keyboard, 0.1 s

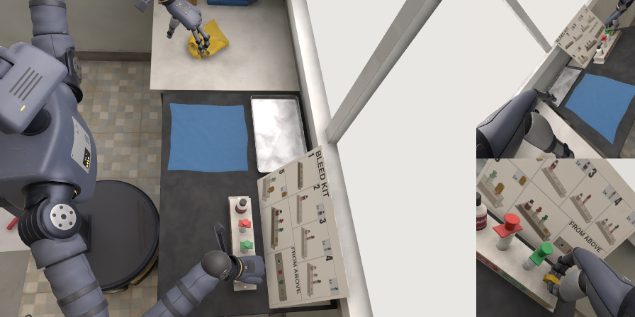R 148 1117 187, 0 100 -2, 99 0 13, 7, tips 15 34 124, 23 57 125, 6 55 126, -10 43 56, -22 42 51. L -67 866 829, 0 100 0, -93 0 37, 96, tips 15 11 123, 24 -103 125, 6 -105 125, -10 -40 66, -22 -39 60. Base. Camera 1995, 10 89 44, 99 -11 0

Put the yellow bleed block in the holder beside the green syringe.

R> x1 thumb 0 -2 0 index 0 2 0 middle 0 2 0 L> a3 f8 x20 thumb 0 -1 0 index 0 1 0 middle 0 1 0
